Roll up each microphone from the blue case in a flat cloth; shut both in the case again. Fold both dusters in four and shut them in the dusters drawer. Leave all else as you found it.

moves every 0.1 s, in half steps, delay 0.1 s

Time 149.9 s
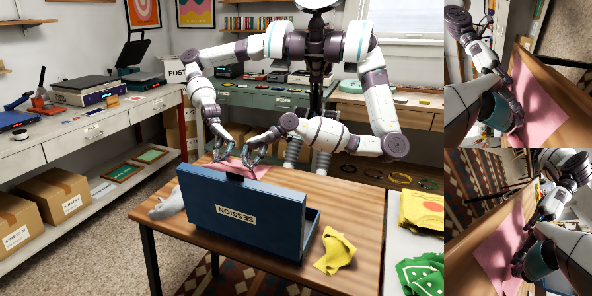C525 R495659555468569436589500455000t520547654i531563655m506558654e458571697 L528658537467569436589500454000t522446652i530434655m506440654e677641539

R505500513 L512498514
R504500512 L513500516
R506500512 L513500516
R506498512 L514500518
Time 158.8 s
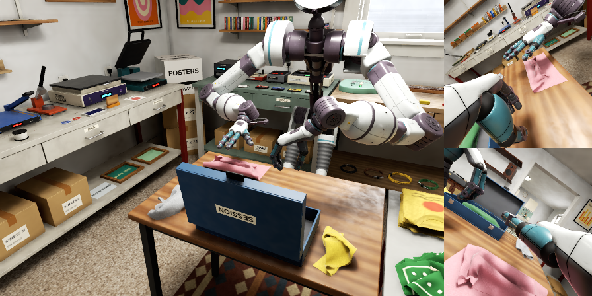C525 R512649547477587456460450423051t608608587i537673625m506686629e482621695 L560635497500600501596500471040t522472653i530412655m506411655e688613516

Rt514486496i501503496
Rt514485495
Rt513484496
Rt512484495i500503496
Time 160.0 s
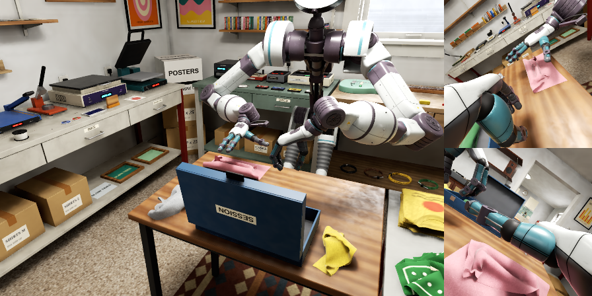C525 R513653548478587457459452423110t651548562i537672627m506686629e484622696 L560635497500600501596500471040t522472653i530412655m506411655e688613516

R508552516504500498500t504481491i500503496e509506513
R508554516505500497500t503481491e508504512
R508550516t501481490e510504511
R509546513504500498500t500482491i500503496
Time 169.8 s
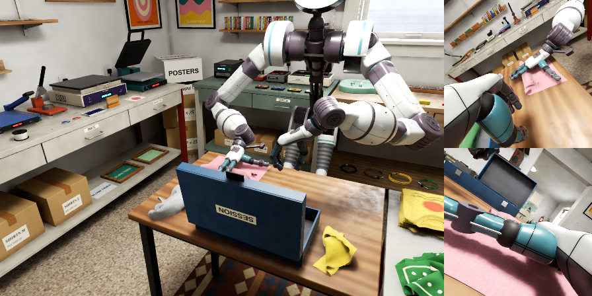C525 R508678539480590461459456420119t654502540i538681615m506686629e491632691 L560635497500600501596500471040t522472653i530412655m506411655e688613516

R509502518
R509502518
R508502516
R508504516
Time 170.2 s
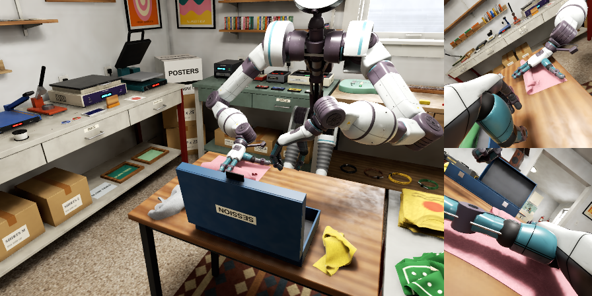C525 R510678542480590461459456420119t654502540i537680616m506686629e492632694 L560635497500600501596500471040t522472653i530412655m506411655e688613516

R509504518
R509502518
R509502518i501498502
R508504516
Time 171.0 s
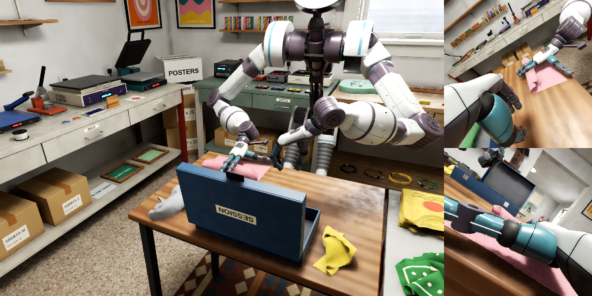C525 R513677549480590461459456420119t654502540i537677620m506686629e493631700 L560635497500600501596500471040t522472653i530412655m506411655e688613516

R509504518i500496504
R509504518i500497503
R509504518
R509504518
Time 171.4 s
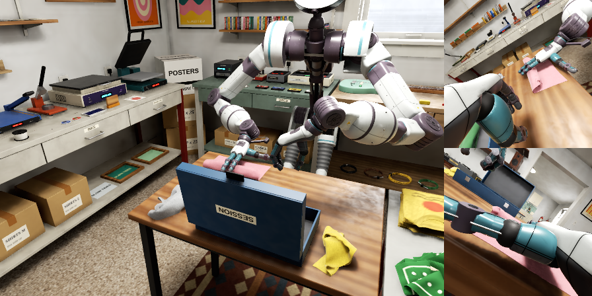C525 R515677552479590460459455420119t654502540i537675622m506686629e494630703 L560635497500600501596500471040t522472653i530412655m506411655e688613516

R509504518i500497504
R509504518
R509504518i501496505
R509506518i501493508
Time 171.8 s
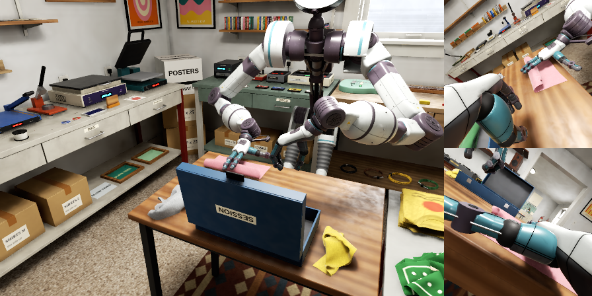C525 R517676556480589460459455421119t654502540i537678620m506686629e495629706 L560635497500600501596500471040t522472653i530412655m506411655e688613516

R509506518i501493507
R509506518i501494506
R509506518i500495506
R509504518i500493507
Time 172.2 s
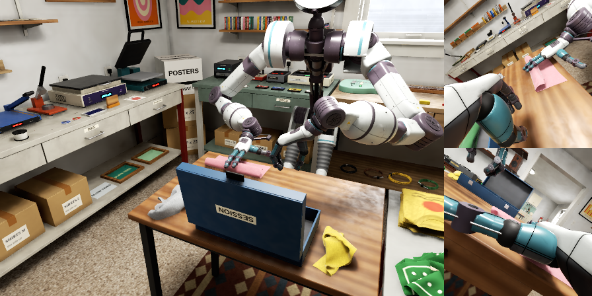C525 R519676559479589460459455421119t654502540i538676621m506686629e496628709 L560635497500600501596500471040t522472653i530412655m506411655e688613516

R509504518i499493507
R509506518i499496505
R507506519i499495505
R507504519i499495505
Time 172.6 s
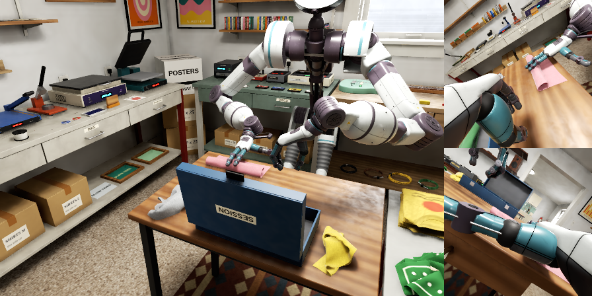C525 R521675563479589460459455421119t654502540i537676622m506686629e496627712 L560635497500600501596500471040t522472653i530412655m506411655e688613516

R507506519i500501499
R508510516i501503496
R507506514
R506502511i501503496
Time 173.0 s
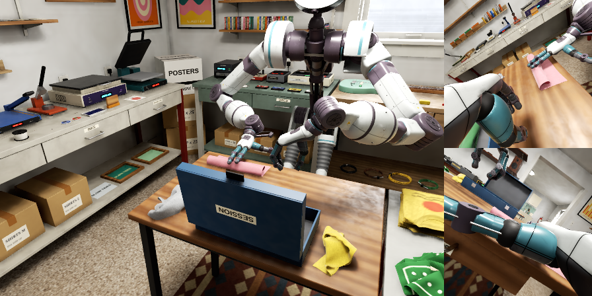C525 R522675566479589459459454421119t654502540i537678619m506686629e497625715 L560635497500600501596500471040t522472653i530412655m506411655e688613516

R504502507i501502497
Ri501501499
R500502500
hold
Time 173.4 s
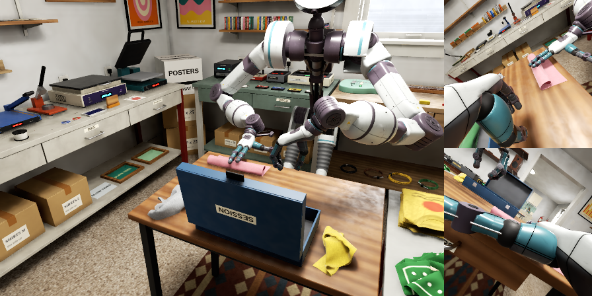C525 R523675568479590460459455420119t654502540i537679618m506687629e497625716 L560635497500600501596500471040t522472653i530412655m506411655e688613516

Ri500499501
hold
Ri499498502
Ri499497503
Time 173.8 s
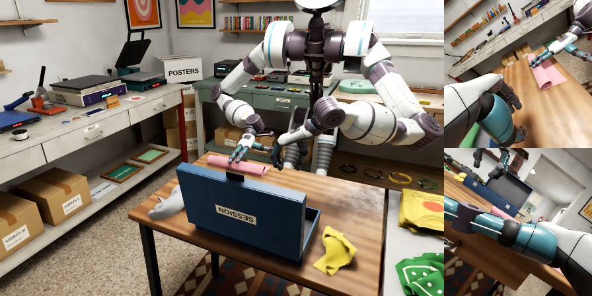C525 R523675568479590461459456420119t654502540i538678619m506687628e497625715 L560635497500600501596500471040t522472653i530412655m506411655e688613516

Ri499497504
hold
hold
Ri500499500
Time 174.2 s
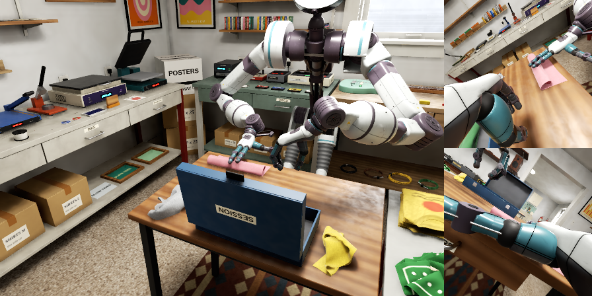C525 R523675568479590461459455420119t654502540i537678619m506687629e497625715 L560635497500600501596500471040t522472653i530412655m506411655e688613516

Ri500500499
R500500500i500499502
R498494496i500497503
R495488491
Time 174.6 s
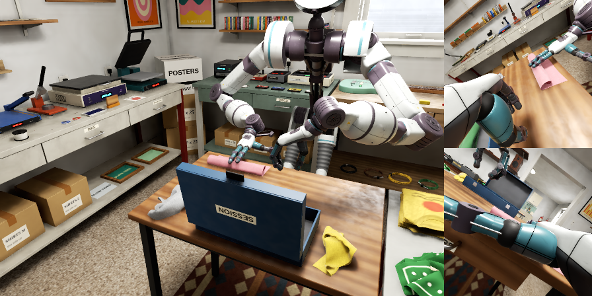C525 R523675568479590461459456420119t654502540i537677619m506687629e497625715 L560635497500600501596500471040t522472653i530412655m506411655e688613516

R493486486
R489490479
R484496472i500500501
R482500469
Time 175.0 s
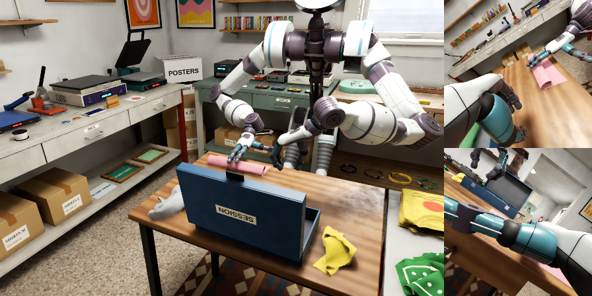C525 R521673564480590461459456420119t654502540i537675622m506686629e496625713 L560635497500600501596500471040t522472653i530412655m506411655e688613516

R490502480i500500501
hold
Ri500501499
R500500500i500503497
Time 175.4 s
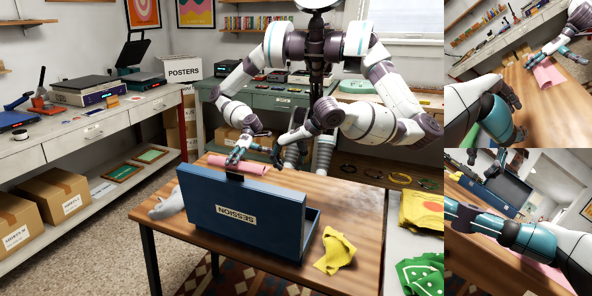C525 R520673561480590461459456420119t654502540i537675623m506686629e495627710 L560635497500600501596500471040t522472653i530412655m506411655e688613516

R495500491
R491500482i500503496
R488500477
R487500475
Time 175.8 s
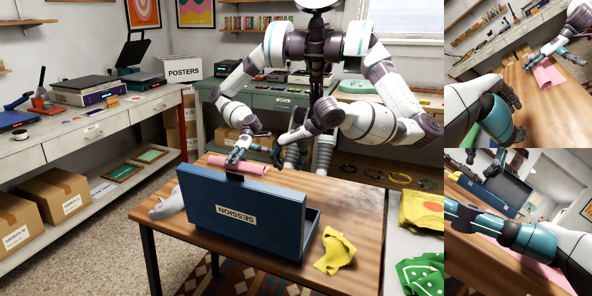C525 R518673559480590461459456420119t654502540i537676621m506686629e495628709 L560635497500600501596500471040t522472653i530412655m506411655e688613516

R486500473i501503496
R485502472
R487506475
R492512484
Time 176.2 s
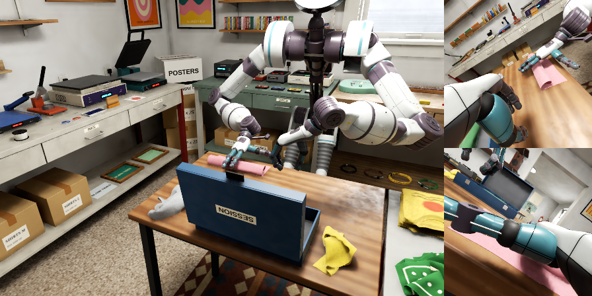C525 R516673553480590461459456420119t654502540i537677620m506686629e495630704 L560635497500600501596500471040t522472653i530412655m506411655e688613516

R496514493
R497512499e499500498
hold
R500502500
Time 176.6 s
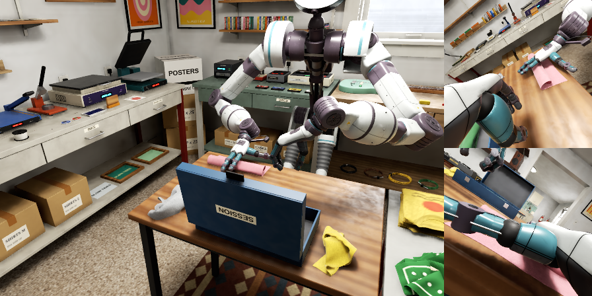C525 R515676552480590461459456420119t654502540i537677620m506686629e495631703 L560635497500600501596500471040t522472653i530412655m506411655e688613516

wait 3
R500502500499500498500
R500508500
R500512500
R500510500
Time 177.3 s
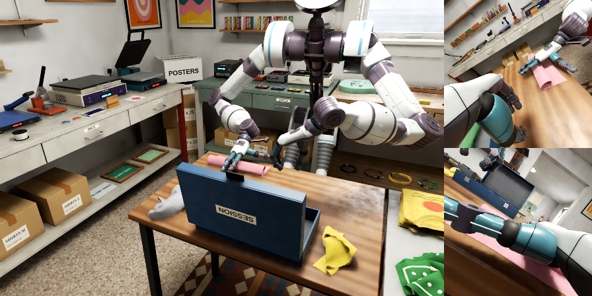C525 R515676552480590461459456420119t654502540i537677620m506686629e495631703 L560635497500600501596500471040t522472653i530412655m506411655e688613516

R500506500
R500506500
hold
R500504500
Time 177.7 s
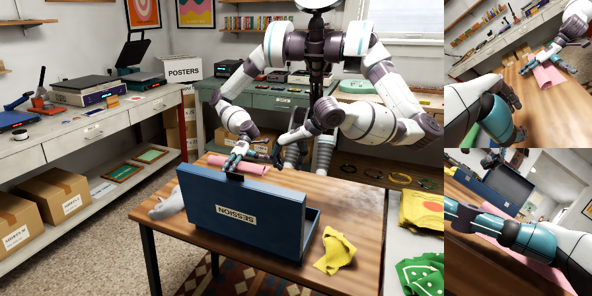C525 R515678552480590461459456420119t654502540i538678620m506686629e496632703 L560635497500600501596500471040t522472653i530412655m506411655e688613516

R498506501i500502497
hold
Ri500503496
R500504500
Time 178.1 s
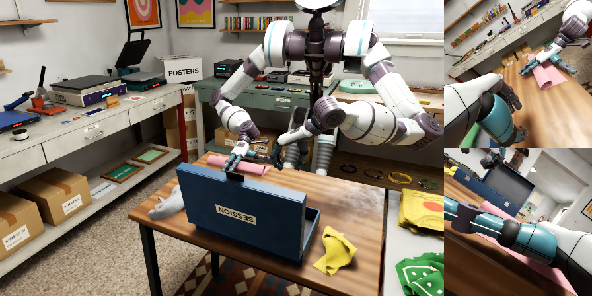C525 R515678552480590461459456420119t654502540i538678619m506686629e496632703 L560635497500600501596500471040t522472653i530412655m506411655e688613516

hold
Ri500503496
Ri500503496
hold
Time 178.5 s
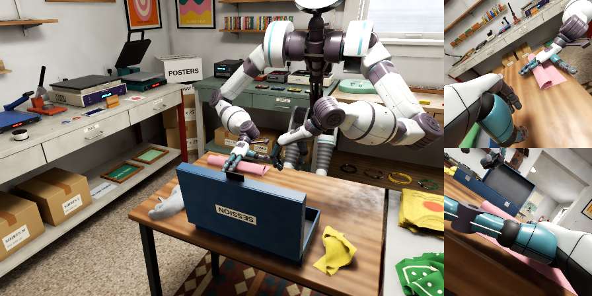C525 R515678552480590461459456420119t654502540i538681616m506686629e496632703 L560635497500600501596500471040t522472653i530412655m506411655e688613516

R501502502i500498503
R502502504i500496505
R504502507i500495506
R506502511i500494507
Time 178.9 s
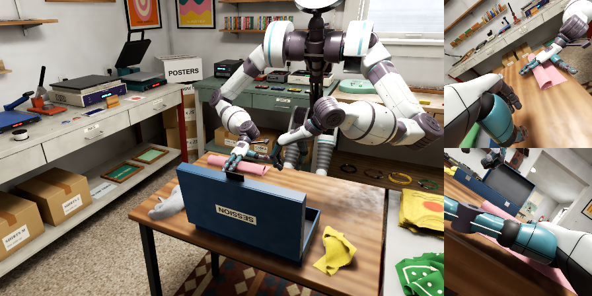C525 R515678552480590461459456420119t654502540i537680616m506686629e496632703 L560635497500600501596500471040t522472653i530412655m506411655e688613516

R507502514i500493508
R508502516i499493507
R507504519i499494507
R507504519i499496504
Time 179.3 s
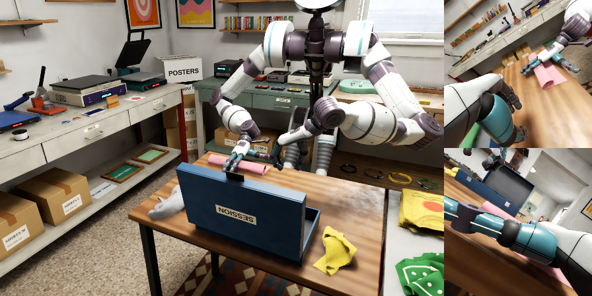C525 R516678555480590461459456420119t654502540i537673624m506686629e497631706 L560635497500600501596500471040t522472653i530412655m506411655e688613516

R509504518i499500500
R509506518i500503496
R508504516i501504495
R508502516i502504495
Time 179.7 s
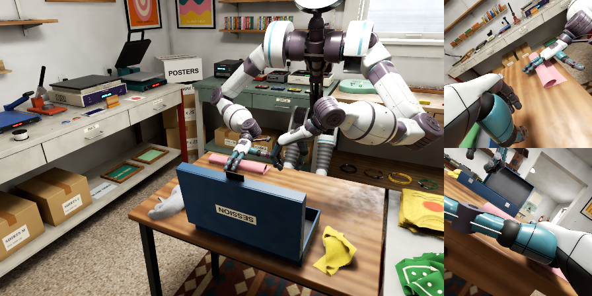C525 R518678558481590460459456420119t654502540i536674624m506686629e498630709 L560635497500600501596500471040t522472653i530412655m506411655e688613516

R509500518i502503497
R509500518i502500501
R509500518i500498503
R509504518i499496504
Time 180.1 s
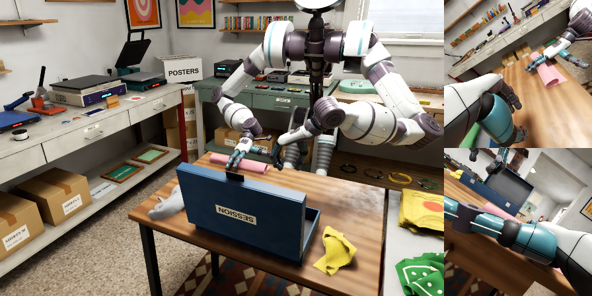C525 R520678561480590461459456420119t654502540i538678619m506686629e499629712 L560635497500600501596500471040t522472653i530412655m506411655e688613516

R509504518i498497504
R509504518i497496504
R509504518i498495505
R509506518i499497504
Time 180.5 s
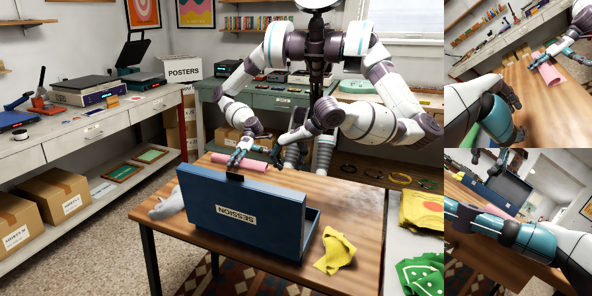C525 R522677565480590460459456421119t654502540i536677621m506686629e500628715 L560635497500600501596500471040t522472653i530412655m506411655e688613516

R509504518i501497503
R509504518i502496504
R507508519i504502497
R507510519i505503496
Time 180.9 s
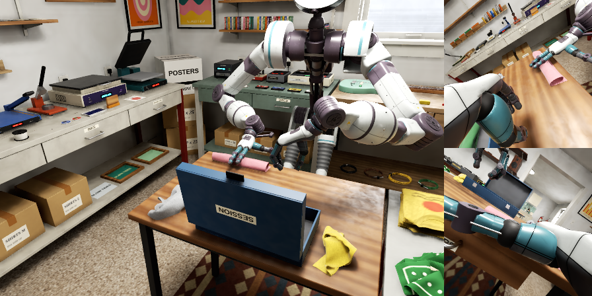C525 R523676568480589459459455421119t654502540i536675622m506686629e501626718 L560635497500600501596500471040t522472653i530412655m506411655e688613516

R509508518
R509504518i503503496
R509502518i499503496
R509502518i498501499
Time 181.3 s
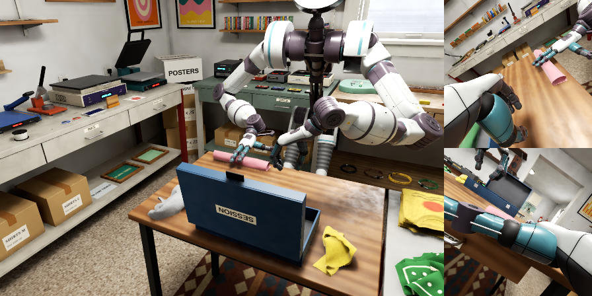C525 R525676572480589460458455421119t654502540i540679618m506686629e502625721 L560635497500600501596500471040t522472653i530412655m506411655e688613516

R508500516i497497503
R509500518i498497504
R509502518i499496505
R509504518i499496505
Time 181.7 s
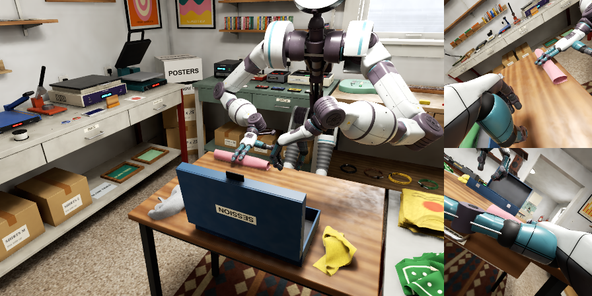C525 R527676575480590461459456420119t654502540i538679618m506686629e502624724 L560635497500600501596500471040t522472653i530412655m506411655e688613516

R509504518i499497504
R509506518i500497504
R509504518i500497503
R509506518i500498502
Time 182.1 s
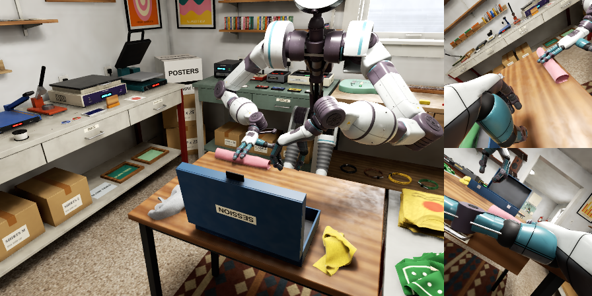C525 R529676579480589460459455421119t654502540i537680617m506686629e504622727 L560635497500600501596500471040t522472653i530412655m506411655e688613516

R509506518i500499501
R507508514i501501499
R506506511
R501504506i501499501
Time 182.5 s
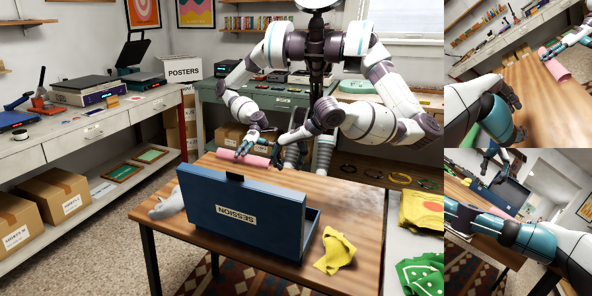C525 R531675582480589459459455421119t654502540i537680617m506686629e505621730 L560635497500600501596500471040t522472653i530412655m506411655e688613516

R499502503504500500500i500498503
Ri500497503
R500502500i500497504
Ri500496504
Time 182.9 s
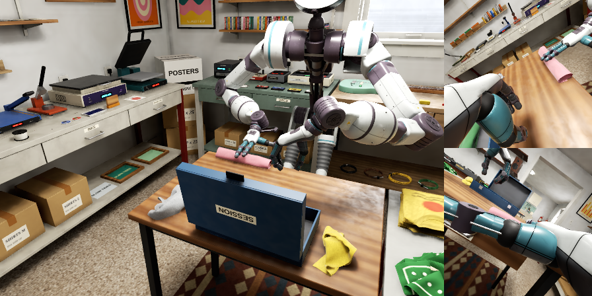C525 R531676583480590460459455420119t654502540i538679617m506687628e505620730 L560635497500600501596500471040t522472653i530412655m506411655e688613516

Ri499496504
Ri500497503
Ri500498503
hold
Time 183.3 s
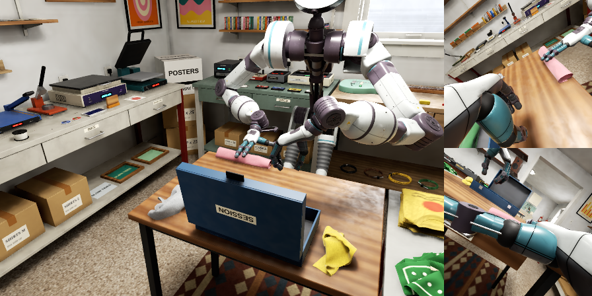C525 R531675583480590460459456420119t654502540i537677620m506687629e505620730 L560635497500600501596500471040t522472653i530412655m506411655e688613516

hold
Ri500497503
hold
Ri500497504
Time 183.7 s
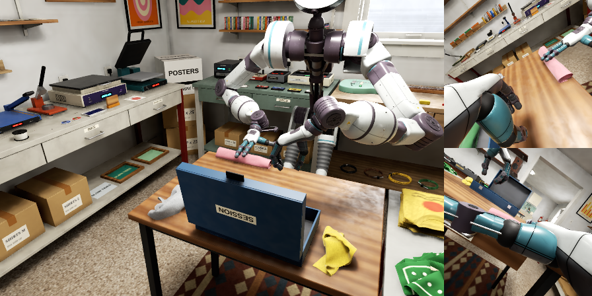C525 R531675583480590460459455420119t654502540i537678619m506687629e505620730 L560635497500600501596500471040t522472653i530412655m506411655e688613516

R499498498
R498492496
R494482488504502498500i500499500
R487472480505502497500i500502498
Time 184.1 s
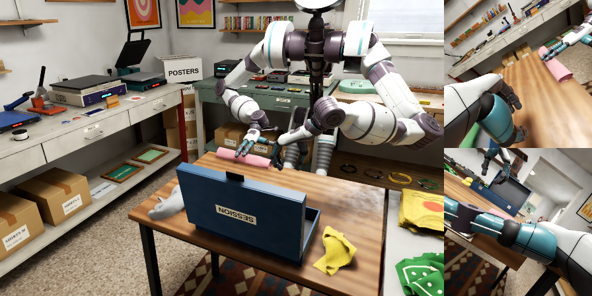C525 R531674583480590460459456420119t654502540i537677621m506686629e505620730 L560635497500600501596500471040t522472653i530412655m506411655e688613516

R480466465509500495500
R475468456511500494500e457508443
R473470448511500494500i500503497e457512434
R477476456509500495500
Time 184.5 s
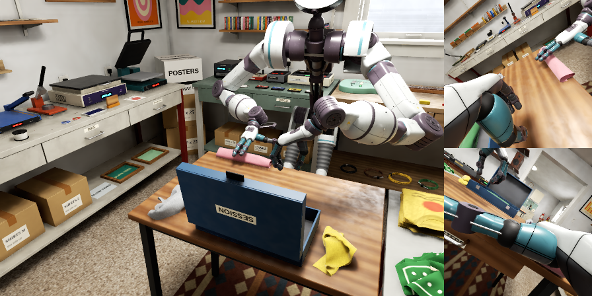C525 R528669577482592465457461419119t654502540i537677620m506686629e499622723 L560635497500600500596500471040t522472653i530412655m506411655e688613516

R487486475i500500499
R497496495i500497503
Ri500496504
hold
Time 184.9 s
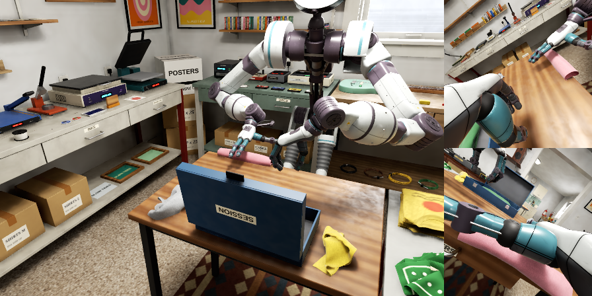C525 R525666571484594469457465417119t654502540i537677619m506686629e495623716 L560635497500600501596500471040t522472653i530412655m506411655e688613516

hold
hold
R494492488504500498500i500500501
R488482477505500497500
